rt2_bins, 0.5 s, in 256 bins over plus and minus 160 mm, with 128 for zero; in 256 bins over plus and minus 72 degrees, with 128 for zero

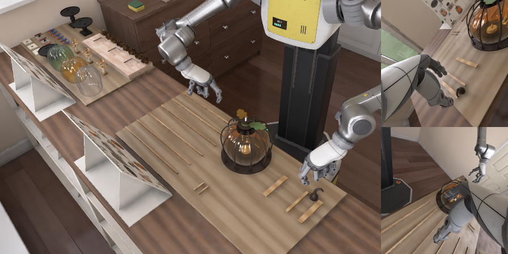R 524 -141 976, -3 -1 -100, -21 98 0, 104, tips 9 -10 133, 25 112 135, 6 113 135, -11 44 71. L 597 375 920, -5 9 -99, -81 58 9, 68, tips 12 -9 134, 25 -91 136, 7 -94 136, -11 -43 71. Base. Camera 1386 620 1903, -51 -51 -69, -63 77 -10

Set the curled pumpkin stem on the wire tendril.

0 128 128 128 128 128 128 0 128 128 128 128 128 128 128 128 128 128 128 128 126 128 91 120 124 153 143 128 122 128 128 133 128 128 135 128 128 128 128 128 128 128
